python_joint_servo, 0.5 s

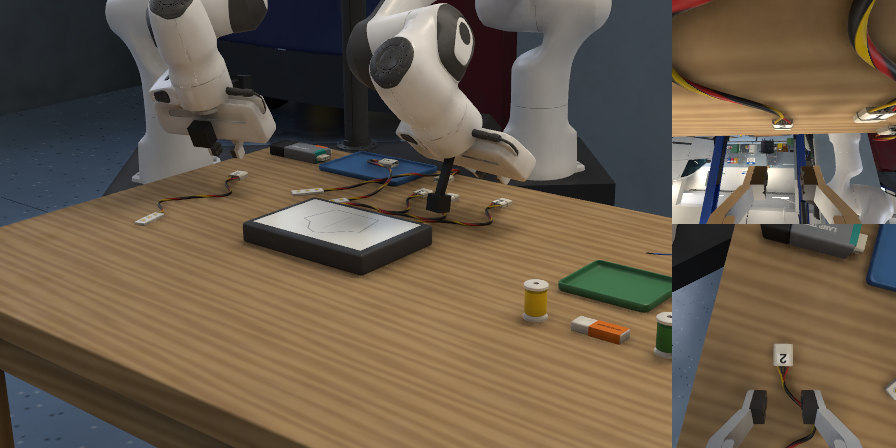R joints -28 7 42 137 14 57 -148, 463 -211 58, -37 19 -91, 45 89 0, 29. L joints 22 46 1 74 -19 102 -22, 630 199 56, -48 53 -70, -74 -67 0, 28. Camera 2221 6 520, -95 -2 -32, -1 100 -3
right.servo_j([-0.481, 0.122, 0.737, 2.392, 0.241, 0.999, -2.576])
right.gripper.move(0.029)
left.servo_j([0.376, 0.806, 0.023, 1.296, -0.330, 1.783, -0.378])
left.gripper.move(0.028)

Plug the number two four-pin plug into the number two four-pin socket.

right.servo_j([-0.455, 0.157, 0.743, 2.467, 0.247, 0.890, -2.558])
left.servo_j([0.361, 0.804, 0.021, 1.383, -0.330, 1.701, -0.358])
